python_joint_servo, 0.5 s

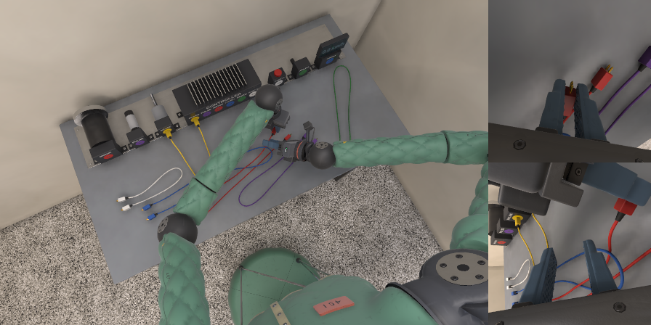R joints 29 63 -72 125 -5 -30 -62, 601 -196 99, 69 50 -52, -1 -71 -71, 31. L joints 42 0 -63 80 -131 97 12, 654 -255 54, -17 -14 -98, -78 -58 22, 12. Torso joints 863. Base. Camera 317 57 1141, 24 -13 -96, -45 -89 1
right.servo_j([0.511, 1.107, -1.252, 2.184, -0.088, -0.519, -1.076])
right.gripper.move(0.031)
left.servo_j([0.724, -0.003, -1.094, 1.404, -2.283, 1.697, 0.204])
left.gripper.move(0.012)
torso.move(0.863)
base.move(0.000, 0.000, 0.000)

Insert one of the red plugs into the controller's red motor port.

right.servo_j([0.509, 1.107, -1.250, 2.184, -0.088, -0.519, -1.074])
left.servo_j([0.623, 0.053, -0.935, 1.483, -2.215, 1.642, 0.420])
left.gripper.move(0.000)
